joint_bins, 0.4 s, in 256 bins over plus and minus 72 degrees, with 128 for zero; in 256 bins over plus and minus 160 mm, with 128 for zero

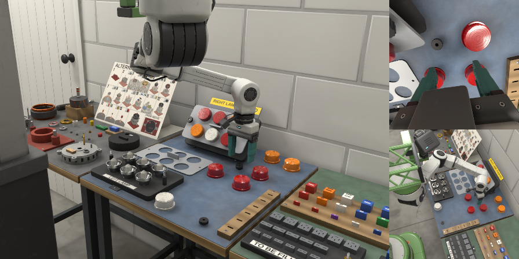R joints -60 76 108 88 -76 -72 -29, 782 99 79, -1 0 -100, -6 -100 0, 70. Torso joints 519. Base. Camera -261 -526 613, 73 58 -35, 63 -78 2

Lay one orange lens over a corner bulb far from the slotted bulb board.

154 124 120 97 123 128 137 189 128 128 128 128
